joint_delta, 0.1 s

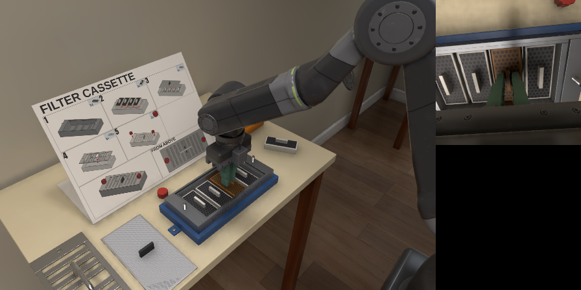R joints -14 40 83 0 57 17, 574 62 896, 0 0 -100, -5 -100 0, 11. Torso joints 414. Base. Camera 155 560 1496, 54 -59 -60, -74 -67 0

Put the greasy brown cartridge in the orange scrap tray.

R500501499500500500489 B500500500
